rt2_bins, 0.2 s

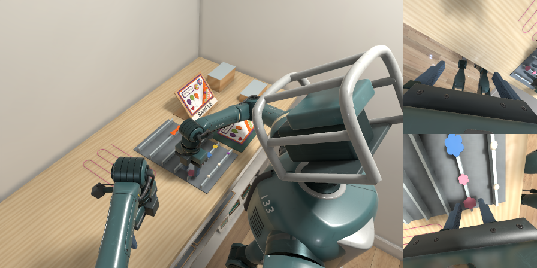R 382 -223 38, -1 1 -100, -95 32 1, 39. L 402 110 229, 0 0 -100, 0 -100 0, 110. Base. Camera 173 421 920, 18 -68 -71, -96 -29 2

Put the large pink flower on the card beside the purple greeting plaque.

0 128 128 125 128 128 128 164 128 128 128 128 128 128 0 128 128 128
